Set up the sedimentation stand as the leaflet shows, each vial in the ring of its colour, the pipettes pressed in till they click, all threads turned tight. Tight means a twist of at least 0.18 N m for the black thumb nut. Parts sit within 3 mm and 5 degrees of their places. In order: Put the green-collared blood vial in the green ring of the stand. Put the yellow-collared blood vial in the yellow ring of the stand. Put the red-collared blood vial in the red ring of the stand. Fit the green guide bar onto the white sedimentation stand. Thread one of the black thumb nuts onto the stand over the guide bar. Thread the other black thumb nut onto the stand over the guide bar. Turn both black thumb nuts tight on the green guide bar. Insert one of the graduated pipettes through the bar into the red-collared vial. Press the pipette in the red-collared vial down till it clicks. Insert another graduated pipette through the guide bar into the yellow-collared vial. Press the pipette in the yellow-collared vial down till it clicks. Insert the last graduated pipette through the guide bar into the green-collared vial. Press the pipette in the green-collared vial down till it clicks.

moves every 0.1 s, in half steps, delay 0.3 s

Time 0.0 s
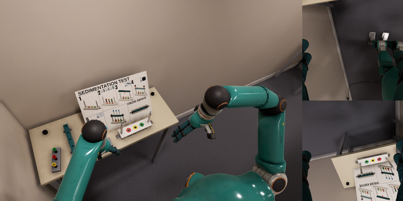C552 R561658334500600500405500469126t500425646i512574647m488574647e630624352 L472690315500600500595500532126t500575645i512426647m488426647e461665250

hold
R502492496e491508511 L500490498
R501472492502500500500e476516522 L502472496502500502500e507468487
R501454490504500502500e467512519 L502452494504500502500e516436477
R501444492504500502500e470500506 L504442496e529404466
R502446496e487482487 L502448496502500500500e547376458
R500458502e502470476 L500458500e565358459
R499480510498500498500e512472475 L498478506498498498500e572362476
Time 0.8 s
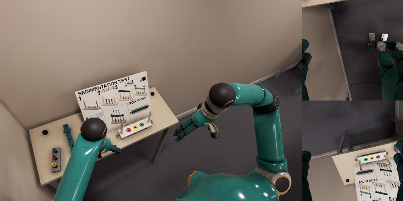C552 R562649332499600502405500469126t500425646i512574647m488574647e624625355 L472680314499600502595500532126t500575645i512426647m488426647e464653246

R495500514496500498500e509490487 L497502512494498498500e552408502
R495508514496500498500 L497512510e521466510
L496512506
L498498502
R502492494502500502500
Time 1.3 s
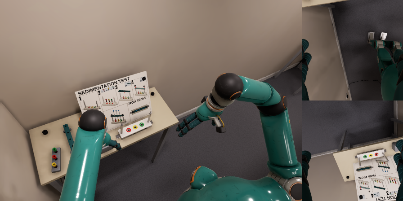C552 R561644334500600500405500469126t500425646i512574647m488574647e625621350 L472676315499600499595501532126t500575645i512426647m488426647e479624242

hold
B506501501
B518502503
B532504505
B544506507
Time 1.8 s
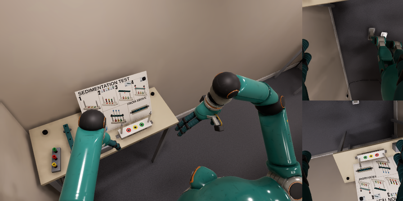C552 R561644334500600500405500469126t500425646i512574647m488574647e625621351 L472675315499600501595501532126t500575645i512426647m488426647e477626242

B554507508
B560508509
B561508509
B559508509
B555508508
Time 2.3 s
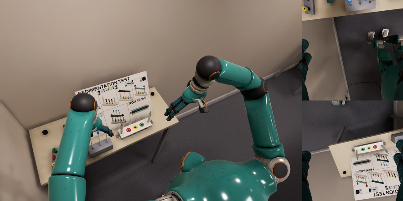C552 R548644356500600500406500467126t500425646i512574647m488574647e612621374 L459676335499600500594501534126t500575645i512426647m488426647e467626261

B547507507
B537505506
B524503504
R505498492 B510501502
hold
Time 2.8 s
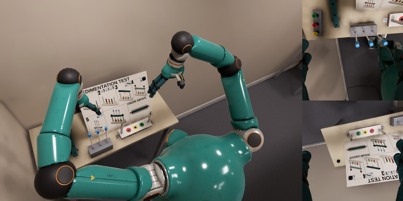C552 R533644380500600500407500464126t500425646i512574647m488574647e597621399 L444676356499600500593500537126t500575645i512426647m488426647e455626282

hold
hold
hold
hold
hold
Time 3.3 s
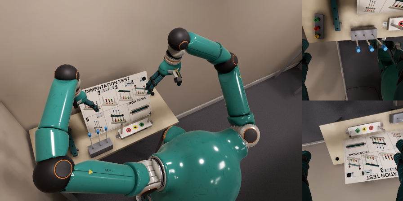C552 R532644380500600500407500464126t500425646i512574647m488574647e595621401 L444675356499600501593501537126t500575645i512426647m488426647e454626283

hold
hold
hold
hold
hold
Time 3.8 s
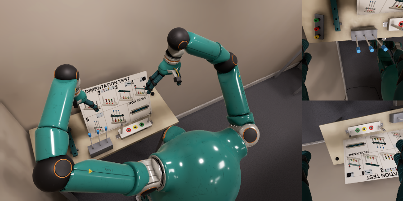C552 R532644381500600500407500464126t500425646i512574647m488574647e595621401 L444676357499600500593501537126t500575645i512426647m488426647e454626284

L496498496
L489498493502498502500
L483498489e499504488
L479498486502496502500e503500488
L475496484502496502500e503502482
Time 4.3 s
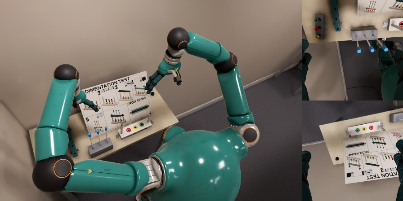C552 R532644381500600500407500464126t500425646i512574647m488574647e595621401 L443675357499600501593501538126t500575645i512426647m488426647e454626283

L471498482502494502500e497508482
L468496478502494502500e496510480
L464500475502494502500e496512478
L462504475502494502500e494516478
L462504475504496502500e494518476
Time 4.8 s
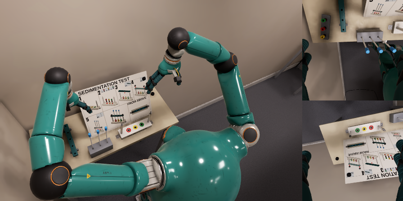C552 R532644381500600500407500464126t500425646i512574647m488574647e595621401 L436675352497600503591501542126t500575645i512426647m488426647e453628278

L464510473502496500500e494518478
L464512473502496500500e490522481
L464514475502496500500e491524483
L468518478502498498500e489526487
L471522482e487526491
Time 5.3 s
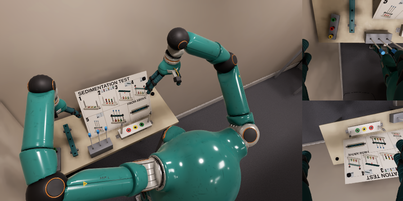C552 R532644381500600500407500464126t500425646i512574647m488574647e595621401 L426677345497600506589500546126t500575645i512426647m488426647e451633273

L473520484500500498500e489522491
L475524486e486524497
L477526492498502498500e486526501
L480522496498504498500e488520503
L484524497498504498500e488520503
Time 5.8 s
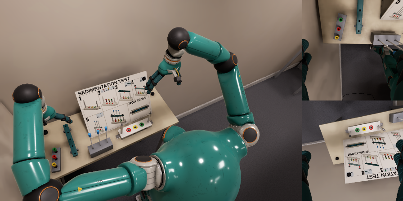C552 R532644381500600500407500464126t500425646i512574647m488574647e595621401 L418682341499600506589498546126t500575645i512426647m488426647e448640270

L488520497498504500500e488518505
L490520501496506500500e489516509
L490518503496506498500e491512511
L490514505496504500500e493510509
L494514504496504500500e493508509
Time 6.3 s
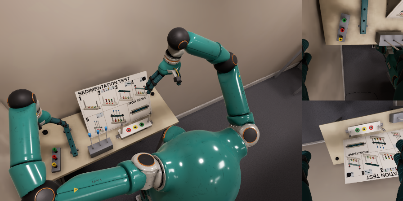C552 R532644381500600500407500464126t500425646i512574647m488574647e595621401 L414688340500600504591498542126t500575645i512426647m488426647e445645271

L496510504498504500500e494506506
L496506502498504500500
L496506502
L496504502498502500500
hold
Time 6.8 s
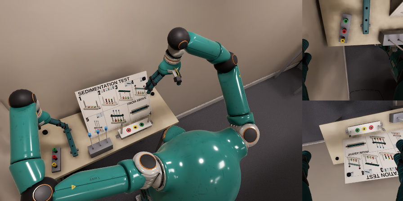C552 R532644381500600500407500464126t500425646i512574647m488574647e595621401 L412691341500600501592499539126t500575645i512426647m488426647e443647274

hold
R502502502t500501500i500499500m500499500 L500504500t500499500i500501500m500501500
R505512510500498500500t500509500i500491500m500491500e514498505 L498518500t500491500i500509500m500509500
R512528521500494500500t500512500i500488500m500488500e529498512 L494538502t500488500i500512500m500512500
R521552538500488500500t500511500i500489500m500489500e550502522 L488570505t500489500i500511500m500511500
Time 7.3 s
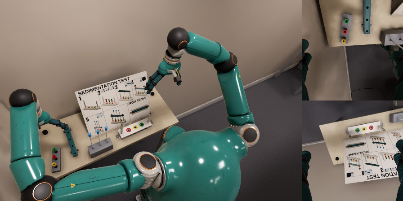C552 R532644381500600500407500464126t500425646i512573647m488573647e595621401 L412692342500600500593500538126t500575645i512426647m488426647e443647275

R530574556500482500500t500508499i500490499m500490499e561510531 L485598507500498502500t500492500i500511500m500511500
R535586565498476500500t500507500i500489500m500489500e561528541 L483614507t500493500i500511500m500511500
R536588569498472500500t500506500i500489500m500489500e554546546 L481618508t500494500i500511500m500511500
R535588567500468500500t500506500i500488500m500488500 L480616506502498500500t500494500i500511500m500511500
R535590567502466500500t500507500i500489500m500489500 L482610505t500494500i500511500m500511500
